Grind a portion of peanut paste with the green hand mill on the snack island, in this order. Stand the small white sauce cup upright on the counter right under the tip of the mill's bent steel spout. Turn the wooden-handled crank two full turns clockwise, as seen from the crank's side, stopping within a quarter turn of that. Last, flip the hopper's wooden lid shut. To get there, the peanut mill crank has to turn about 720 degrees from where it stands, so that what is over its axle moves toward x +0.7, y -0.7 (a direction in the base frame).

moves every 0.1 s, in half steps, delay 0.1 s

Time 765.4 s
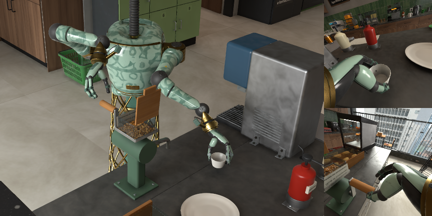C530 R451699617539582458427500432046t513510605i518569605m503569605e404665681 L560760602481585450407500536053t513488604i518418606m503428605e505705663

L445500498500536500500e500474497
L445500498500538500500e503472497
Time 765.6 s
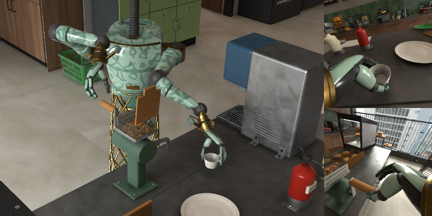C530 R451699617539582458427500432046t513510605i518569605m503569605e404665681 L553760601474584453412500548053t513488604i518418606m503428605e503704663

L442500501500538500500e503474497
L441498505499536501500e503474497
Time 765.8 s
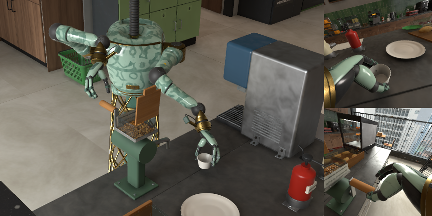C530 R451699617539582458427500432046t513510605i518569605m503569605e404664681 L547760601468584457420500560053t513488604i518418606m503428605e503701663

L441498508500536503500e507476498
L441500511501538501500e508480497
